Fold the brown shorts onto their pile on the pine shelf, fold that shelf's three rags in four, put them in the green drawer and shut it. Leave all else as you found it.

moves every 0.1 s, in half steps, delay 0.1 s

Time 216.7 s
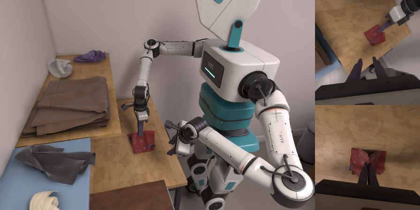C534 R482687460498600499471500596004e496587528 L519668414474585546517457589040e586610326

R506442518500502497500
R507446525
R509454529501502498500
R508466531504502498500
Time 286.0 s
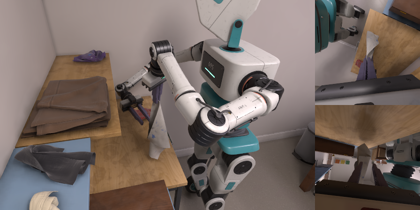C534 R491668460560528425578500563038e508618547 L503619437497595532428520433002e535583352

R507500477502488501500 L517500517501504498500
R505500476502490501500 L518500519501504498500
R504498477502490501500 L518500519500504500500
R506498478500490500500 L515500519500506500500
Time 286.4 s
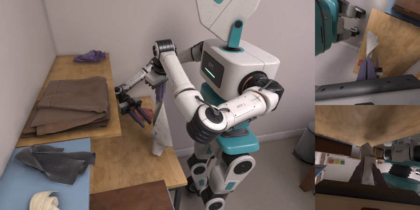C534 R492668454566530431572500569035e505618539 L507619440498594533426521436002e534583354

R505500476499488502497 L515500519
R505502476502488501500 L515502516500504500500
R505500476502490501500 L514504515500504500500
R504498477500490500500 L512508513500504500500
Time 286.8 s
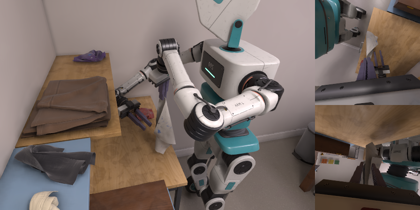C534 R493668449572530437566500575032e503619530 L510619444499595533424521438002e533583356

R504498477500488500500 L511514512
R505500476502488501500 L508516507
R506502478502490501497 L505514504500502500500
R503500487502494501497 L502508501
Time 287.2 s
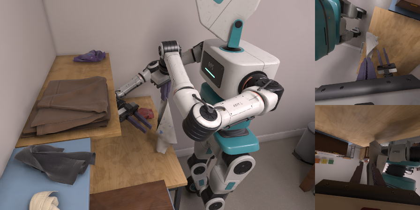C534 R494668445576531443560500580032e502618521 L512622446499595533423521439002e532584356

R501500496500498500497
R500500500500500500497
hold
hold
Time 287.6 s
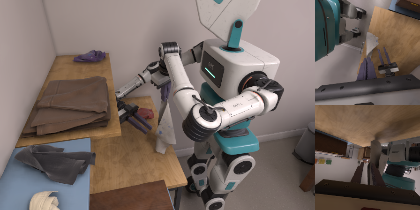C534 R495668444577531445558500581029e502618517 L512622446500595533423520440002e532584356

hold
hold
hold
hold
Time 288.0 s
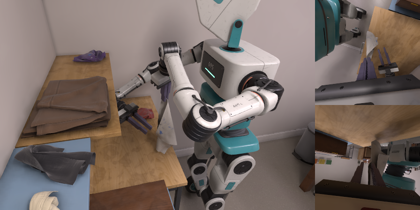C534 R495668444577531445558500581029e502618517 L512622446500595533423521440002e532584356

hold
hold
hold
hold
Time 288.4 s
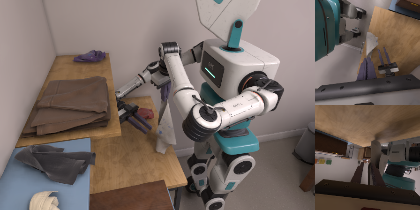C534 R495668444577531445558500581029e502618517 L512622446500595533423520440002e532584356

hold
hold
hold
hold
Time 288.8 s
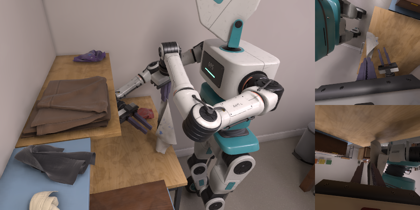C534 R495668444577531445558500581029e502618517 L512622446500595533423520440002e532584356

hold
hold
hold
hold
hold
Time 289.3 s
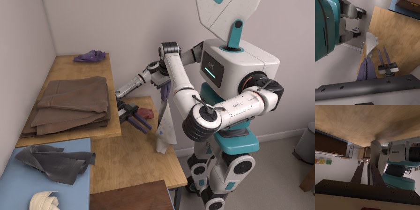C534 R495668444577531445558500581029e502618517 L512622446500595533423520440002e532584356

hold
hold
hold
hold
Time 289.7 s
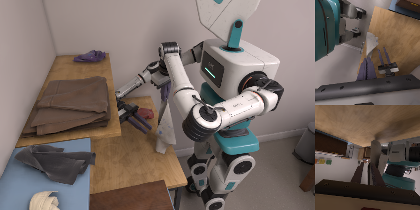C534 R495668444577531445558500581029e502618517 L512622446500595533423520440002e532584356

hold
hold
hold
R515504498
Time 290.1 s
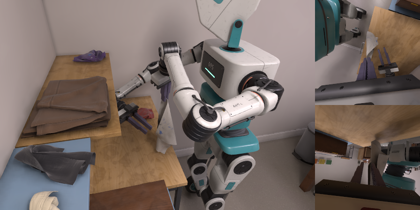C534 R495668444577531445558500581029e502618517 L512622446500595533423520440002e532584356

R531508495
R536512489
R536512483
R530512481
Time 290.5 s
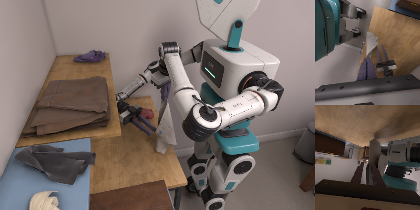C534 R501670442577531445558500581029e502620522 L512622446500595533423520440002e532584356

R524510481
R521510481
R516508482
R508504488
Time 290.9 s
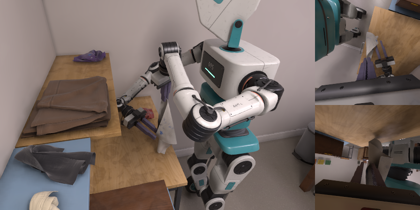C534 R506672437577531445558500581029e504622523 L512622446500595533423521440002e532584356

hold
hold
hold
hold
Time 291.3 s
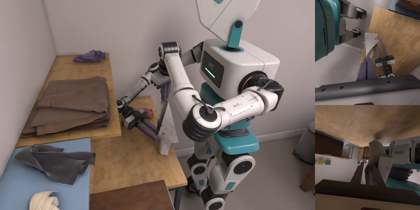C534 R507672436577531445558500581029e504622523 L512622446500595533423520440002e532584356

R500500500
hold
hold
hold
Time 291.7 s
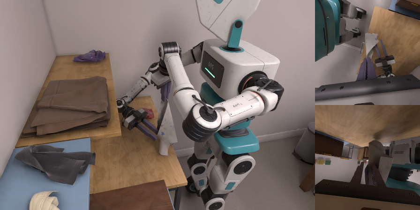C534 R507672436577531445558500581029e504622523 L512622446500595533423520440002e532584356

hold
hold
hold
hold
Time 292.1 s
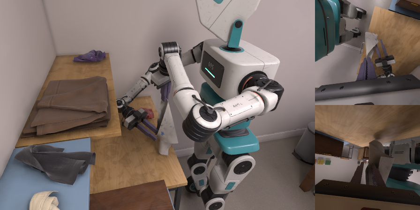C534 R507672436577531445558500581029e504622523 L512622446500595533423520440002e532584356

hold
hold
hold
hold
hold
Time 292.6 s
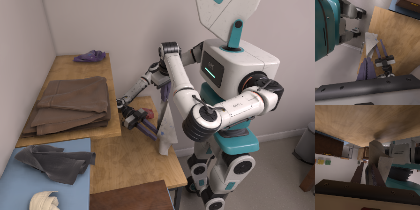C534 R507672436577531445558500581029e504622523 L512622446500595533423520440002e532584356

hold
hold
hold
hold
R494500498
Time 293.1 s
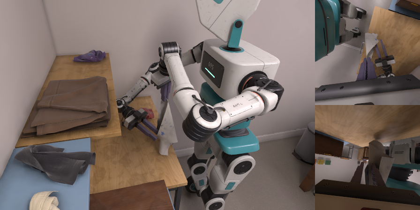C534 R507672436577531445558500581029e504622523 L512622446500595533423520440002e532584356

R490498494
R488498490
R491500486
R493500486
